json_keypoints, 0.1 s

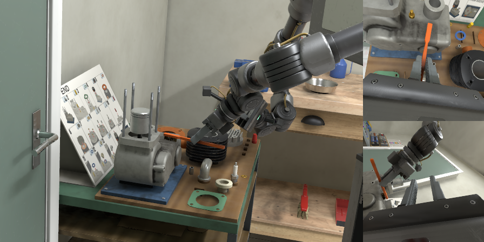R 294 -237 1035, 69 53 48, -53 -8 85, 30. L 456 -183 952, 49 -43 -76, -66 -75 0, 11. Base. Camera 1110 1360 1542, -35 -89 -31, -94 34 8
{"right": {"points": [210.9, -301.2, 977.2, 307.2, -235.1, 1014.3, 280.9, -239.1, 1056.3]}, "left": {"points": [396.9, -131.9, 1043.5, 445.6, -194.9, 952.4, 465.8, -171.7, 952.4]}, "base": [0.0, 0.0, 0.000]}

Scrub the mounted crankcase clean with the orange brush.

{"right": {"points": [210.9, -300.7, 977.3, 307.2, -234.6, 1014.3, 280.9, -238.6, 1056.4]}, "left": {"points": [413.4, -114.9, 1043.2, 472.2, -166.1, 951.4, 483.4, -149.0, 951.3]}}
